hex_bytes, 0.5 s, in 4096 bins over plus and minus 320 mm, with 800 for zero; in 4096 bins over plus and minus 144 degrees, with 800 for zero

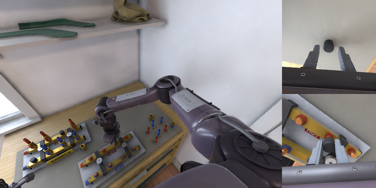R -156 667 330, 1 100 1, 26 -1 96, 24. L -504 710 60, 0 100 0, 70 0 -71, 39. Base. Camera 765, 0 67 74, 100 0 0

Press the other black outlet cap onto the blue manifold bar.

8007FE8CA802805800FFF8057FC88F8007FE7FFFFB800800800
